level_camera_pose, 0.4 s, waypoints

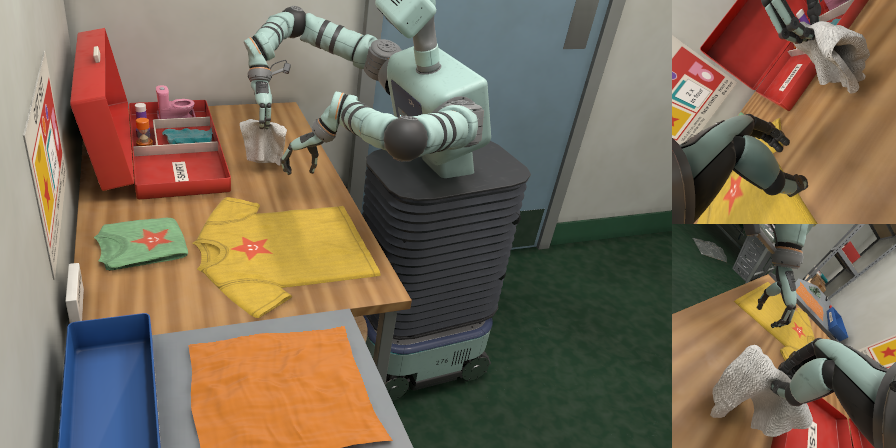R -140 748 1627, 0 100 1, 13 1 -99, 1, tips 14 35 102, 18 48 104, 3 49 104. L -33 800 1479, 1 100 0, 100 -1 7, 45, tips 12 -11 104, 18 -68 105, 3 -68 105. Base. Camera 1671, 4 55 84, 100 -7 0
R465687657500600501513501401001t500500500i500500500m500500500 L492700620501600500600499507045t500500500i500500500m500500500 B500500500

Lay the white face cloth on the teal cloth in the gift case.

R458683670501600501468501405000t500506498i499494498m500498499 L492700620500600500600499507045t500499500
